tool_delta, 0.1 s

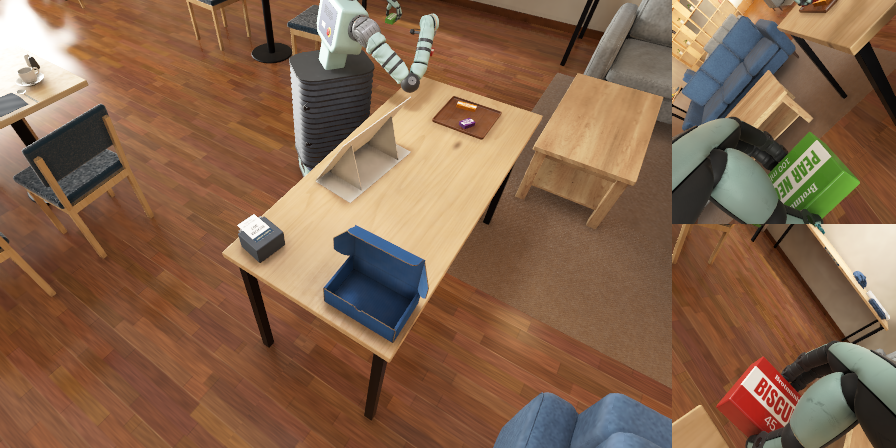R 462 1040 2091, 0 100 0, 37 0 93, 47, tips 13 7 105, 18 66 105, 3 66 105. L 327 1042 2478, 0 100 0, -85 0 52, 43, tips 13 -5 104, 18 -60 105, 3 -61 105. Base. Camera 1195, 0 76 65, 100 1 0

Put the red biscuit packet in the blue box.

R501497499500500500485t501517498i500489498m500494499 L503500498500500500485t501483499i500511497m500506498 B470487487
